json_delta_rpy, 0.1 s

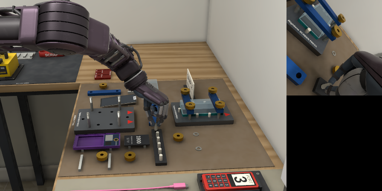R 534 -285 37, -12 -18 -98, 84 -54 0, 0, tips 13 32 104, 14 48 105, 5 37 58, -8 34 52, -18 33 47. Base. Camera 191 -968 537, 36 80 -48, 91 -42 -2

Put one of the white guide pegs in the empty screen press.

{"arm": {"position": {"x": -5.2, "y": 10.8, "z": 2.4}, "rotation": {"roll": 0.1, "pitch": 0.0, "yaw": -3.1}}}
